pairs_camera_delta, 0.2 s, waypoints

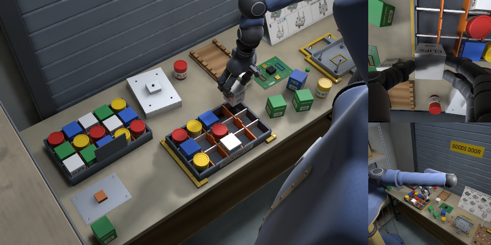R 183 -130 1498, -7 54 84, -81 46 -36, 50, tips 0 -37 176, 15 36 178, -15 36 178. Base. Camera 1268, 0 -61 -79

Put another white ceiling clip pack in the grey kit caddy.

position x=+8 y=+2 z=+4 rotation rx=+0.0 ry=+0.2 rz=+0.0 grip=-15 thumb thumb_x=+0 thumb_y=+9 thumb_z=-2 index index_x=+0 index_y=-6 index_z=-1 middle middle_x=+0 middle_y=-7 middle_z=-1 | base forward=+0 left=+0 turn_left=+0.0
